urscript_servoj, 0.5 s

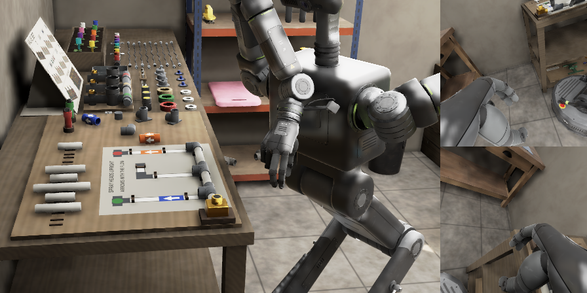R joints 159 -8 -110 139 76 -45 132, 229 65 943, 0 1 -100, 91 42 0, 56, tips 15 11 125, 23 82 125, 6 83 126, -10 40 66, -22 39 59. L joints 58 147 -102 95 164 -77 -94, -11 550 930, -11 -32 -94, -94 33 0, 48, tips 15 -15 124, 24 -79 126, 7 -78 125, -10 -40 66, -22 -39 59. Torso joints 227. Base. Camera 1216 971 1571, -60 -70 -38, -76 64 2
servoj([2.7707, -0.1429, -1.9221, 2.4289, 1.3253, -0.7841, 2.3006]) # right
rq_move(106) # right
set_thumb([0.015, 0.011, 0.125]) # right
set_index([0.023, 0.082, 0.125]) # right
set_middle([0.006, 0.083, 0.126]) # right
set_ring([-0.010, 0.040, 0.066]) # right
set_little([-0.022, 0.039, 0.059]) # right
servoj([1.0080, 2.5603, -1.7849, 1.6618, 2.8598, -1.3392, -1.6459]) # left
rq_move(127) # left
set_thumb([0.015, -0.015, 0.124]) # left
set_index([0.024, -0.079, 0.126]) # left
set_middle([0.007, -0.078, 0.125]) # left
set_ring([-0.010, -0.040, 0.066]) # left
set_little([-0.022, -0.039, 0.059]) # left
set_torso([0.227])
set_base([0.000, 0.000, 0.0000])

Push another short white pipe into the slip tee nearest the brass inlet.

servoj([2.7759, -0.1290, -1.9166, 2.4526, 1.3142, -0.7898, 2.3189]) # right
rq_move(108) # right
set_middle([0.006, 0.082, 0.126]) # right
set_little([-0.021, 0.039, 0.059]) # right
servoj([1.0042, 2.5828, -1.7828, 1.6838, 2.8575, -1.3368, -1.6495]) # left
rq_move(125) # left
set_thumb([0.014, -0.015, 0.124]) # left
set_index([0.023, -0.079, 0.126]) # left
set_ring([-0.010, -0.041, 0.065]) # left
set_base([0.025, 0.039, -0.1005])
